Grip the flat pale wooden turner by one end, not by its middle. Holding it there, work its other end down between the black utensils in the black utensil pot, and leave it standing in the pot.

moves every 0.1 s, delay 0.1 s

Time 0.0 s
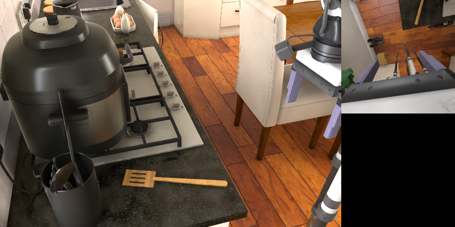C539 R562599374497600496471503596110e598582304

hold
R497507503500501501500
R491518508500502503500
R485530514500503506500
R480539519499504508460
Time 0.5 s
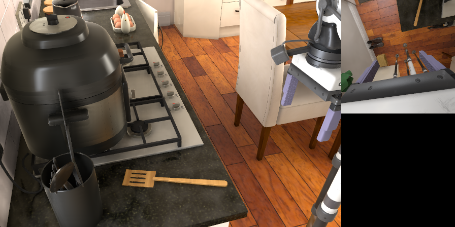C539 R560603376494600496473503596110e597583304

R479545521499506509460e483513502
R478546521500506509460e479519501
R477546520500506510464e472528502
R477546520500506511500e473528503
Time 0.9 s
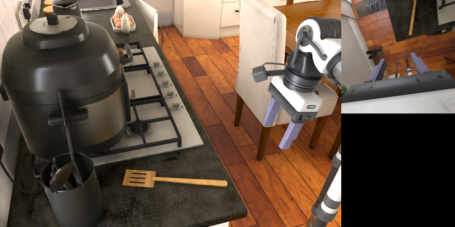C539 R551621385482598496480501598060e590588304

R477547520500506511500e479523504
R478547519500507512500e484518504
R478547517499507512500e480526504
R478547516499508513500e477534504
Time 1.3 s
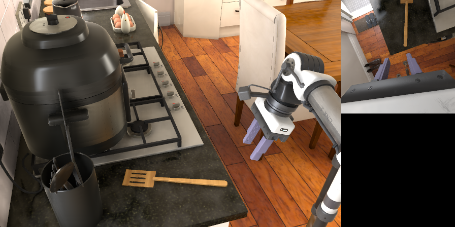C539 R542641393466594497489499599046e581598306

R477548515500508513500e482532503
R478548514500508514500e488524502
R480544511499508514500e491519501
R483538509499508514500
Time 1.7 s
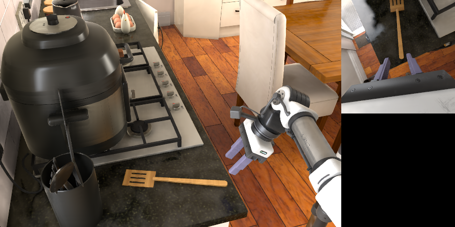C539 R533661399449586501500499600046e573610308

R486531505500507512500
R490523503500505509500
R494514501500503506500
hold
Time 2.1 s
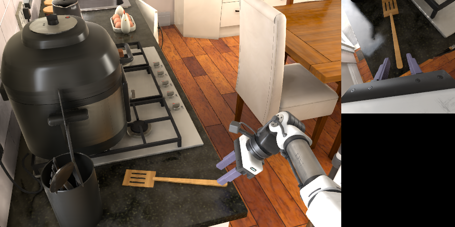C539 R527672401437577506509500600046e571616308

hold
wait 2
R499501499
R498504499
R498506499
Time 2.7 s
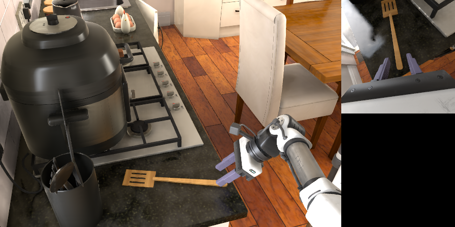C539 R527673401436576506510500600046e571617308

R498506499500501500500
R498505499
R498505499
R498506500500500499500
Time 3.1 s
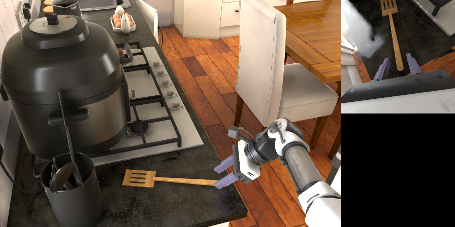C539 R526676401436576507511500599046e571618307

R499506500
R500506500
R500506500
R500506500
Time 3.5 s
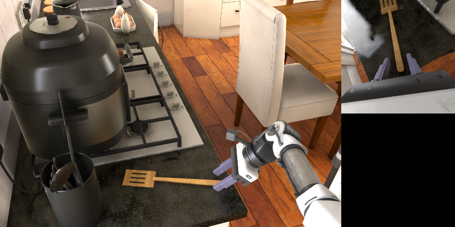C539 R526678401437577507511500599046e570620307

R500506500
R500506500
R500500500
hold
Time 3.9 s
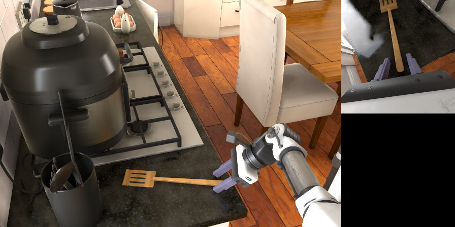C539 R526679401436576507511500599046e570621307

hold
hold
hold
hold
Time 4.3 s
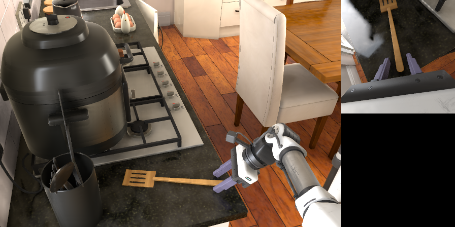C539 R526679401437577507511500599046e570621307

R500501500500500500460
R500503500500500500460
R500503500500500500460
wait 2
R499502500500500500469
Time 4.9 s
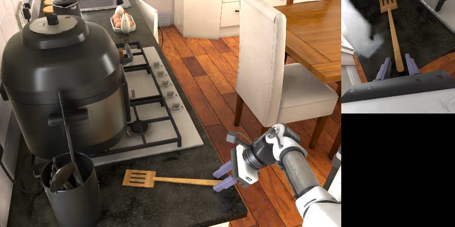C539 R526679401436577507511500599031e570621307

R499496500
R500487499499501499500
R501476496496504500500
R502469492493506500500
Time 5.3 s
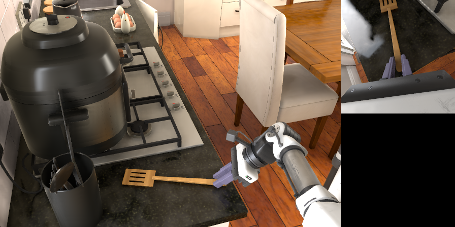C539 R526677401437577507511500599018e571620307

R501465490491508500500
R500466492491508500500
R500478495494506500500
hold
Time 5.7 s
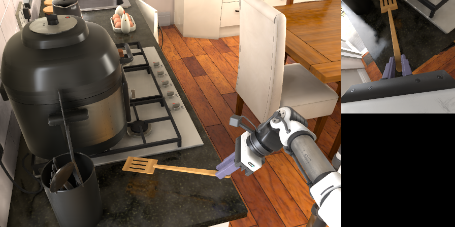C539 R526664397437578505522511597018e575610305

hold
R500500500500500501500
R500500500
hold
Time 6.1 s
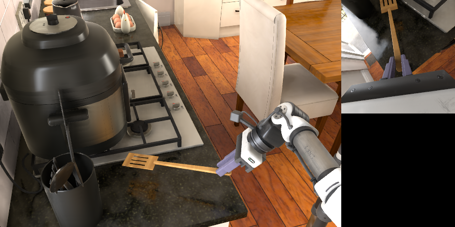C539 R526662397437578504524514596018e576608305

hold
hold
R500490500495504500500
R500479500489509500500e500491504
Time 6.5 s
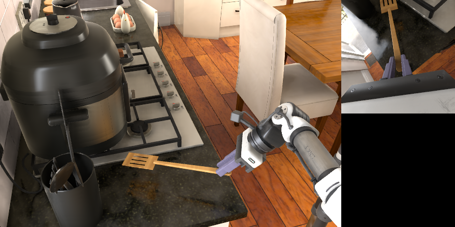C539 R526662397437578504524514596018e576608305

R499467499484514500500e498495505
R498462498481517500500e495501505
R496458497480518500500e498491507
R495457496479518500500e499488509
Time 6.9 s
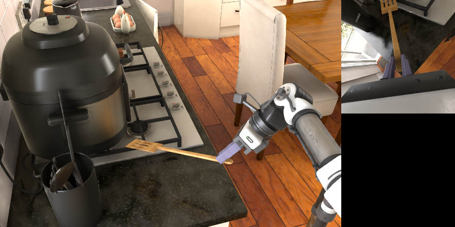C539 R526648396438578499543535583018e576606307

R494455496479518501500e499488509
R493456496479518500500e500485509
R491457495479518500500e505478509
R490458495479518500500e508475509
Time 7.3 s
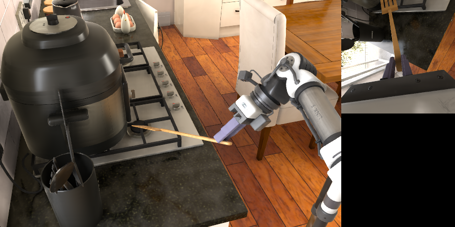C539 R523630394437577492561556555018e575601310

R488458495479519501500e508478508
R486458494479519501500e502487509
R485460494479518500500e496495509
R484462494479518500500e498492510
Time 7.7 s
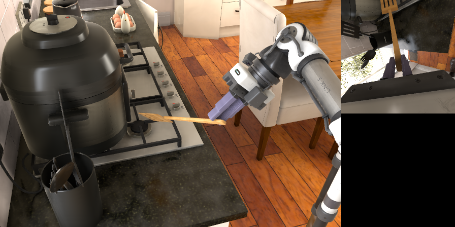C539 R518613392433573487571568518018e578593314

R482462494479518500500e504486508
R481463494479519501500e501491509
R479464494479519501500e496497509
R476466493479519500500e496497509
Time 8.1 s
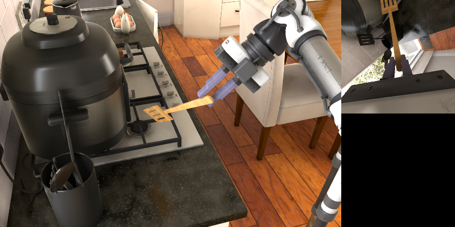C539 R511597390429569484571567479018e578589318

R474466493479518500500e494499511
R472468493479518501500e494499511
R469470493479519501500e494499511
R465471492479519500500e492501512
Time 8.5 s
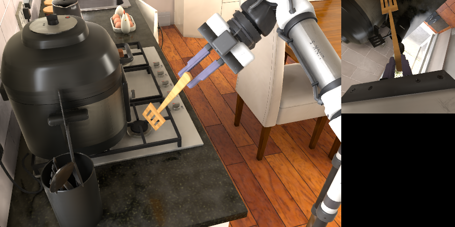C539 R500584387425564483561556443018e575588323

R462473493479519500500e487506516
R458476493479518501500e485508518
R453478492480518501500e484509522
R450481491481517500500e483510526
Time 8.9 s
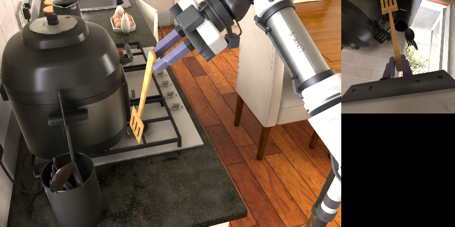C539 R484573384421559485542534416018e571590329

R448486491482516500500e484509530
R447490492484514501500e485508534
R452494493488511501500e489504534
R459497495491508501500
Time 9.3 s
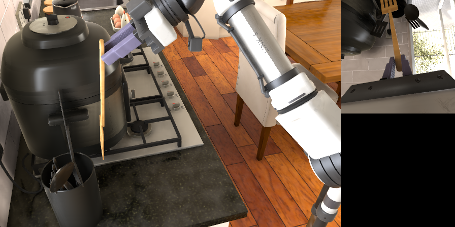C539 R462567381418557489522513403018e564593342

R469498496493506501500
R478499497495504501500
R489500499
R496500500
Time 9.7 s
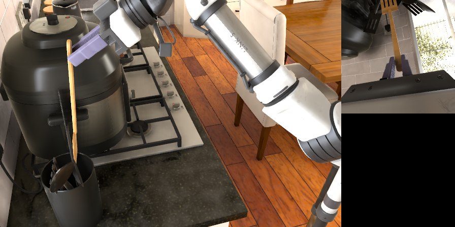C539 R450567379417555490515504401018e563591354

hold
hold
R497506501501500499500
R494513501501501498500
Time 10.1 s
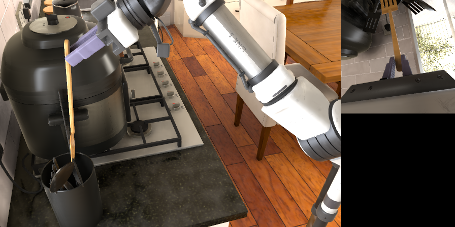C539 R450567379417555490515504401018e563591355

R491521502500501496500
R490526502500500496500
R490528503500498497500
R491528503500497497500
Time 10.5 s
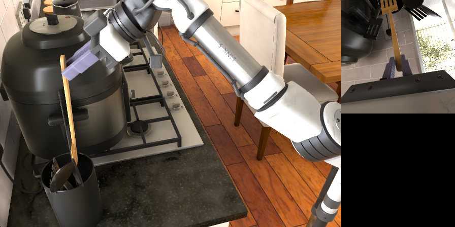C539 R446578380420559490515504401018e561595357

R492528505499496497500
R493528505499496497500
R494528505499495497500
R494529504499495497500
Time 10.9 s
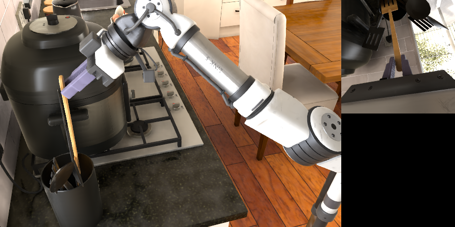C539 R443588382423562485520502402018e559598359

R494528505498496497500
R495529504498497497500
R496528504498498498500
R497528504497499499500
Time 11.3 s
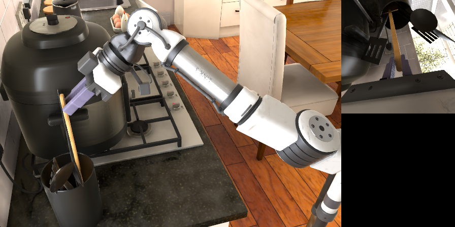C539 R441600384427565480526499403018e557603362

R498526503497500499500e494518492
R499522503
R499516502499500499500
R500511501
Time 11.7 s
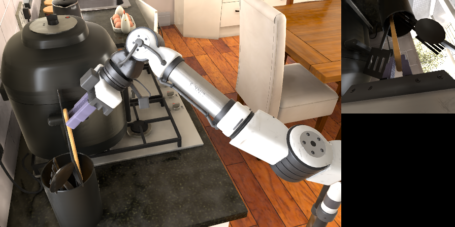C539 R440610385428565477526495404018e555609359

R500505502499500500500
R500502500
hold
hold
hold
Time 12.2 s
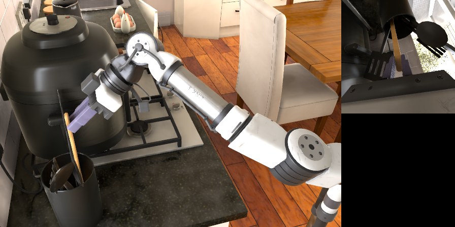C539 R440612385428565476526494404018e554611359

R500502500
R500505500
R500507500
R500506499
R500500500
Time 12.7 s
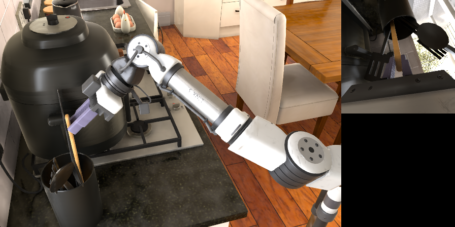C539 R440613385427565476526494404018e554612358

hold
hold
hold
R500500499
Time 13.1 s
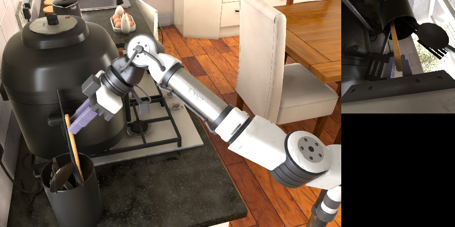C539 R440613386428565476526494404018e554612358

hold
R500500499500500500533
hold
hold
hold
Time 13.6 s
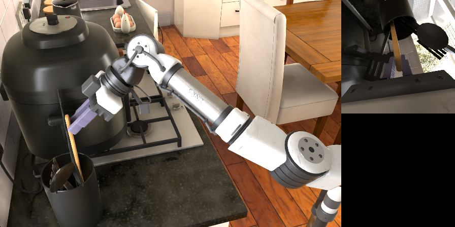C539 R440613385428565477526494404023e554612357

hold
hold
R501499501
R505494502
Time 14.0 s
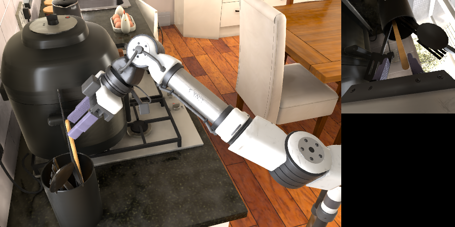C539 R440613385428565477526494404051e554612358

R511488504
R519479506
R525472509
R531465510
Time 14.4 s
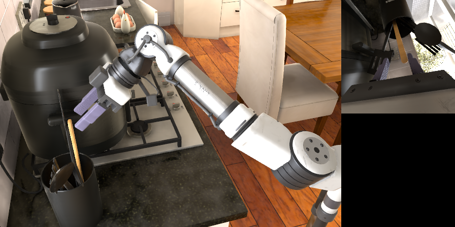C539 R445607387428565477526494404051e555610355

R532464511
R528468510
R521477507
R511488503
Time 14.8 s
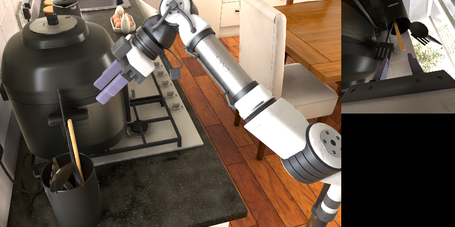C539 R458593391427565477526494404051e558602353

hold
hold
hold
hold
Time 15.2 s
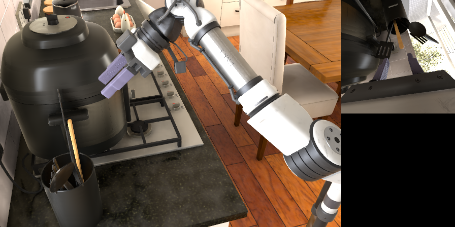C539 R459591392428565477526494404051e559600352

R500500500
hold
hold
hold
